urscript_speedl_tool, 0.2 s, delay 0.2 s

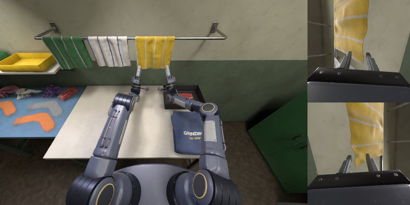R 97 435 722, -21 -72 66, 0 -67 -74, 40. L -105 437 721, 20 -73 65, 0 67 75, 40. Base. Head 0 49. Camera 1602, 0 75 66, 100 0 0

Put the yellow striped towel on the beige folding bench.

speedl(in_tool([-0.001, 0.001, -0.002, -0.03, 0.00, 0.00]), a=5) # right
rq_move(179) # right
speedl(in_tool([0.000, -0.001, -0.003, 0.00, 0.00, 0.00]), a=5) # left
rq_move(180) # left
set_base([0.000, 0.000, 0.00])
set_head([0.00, 0.00])
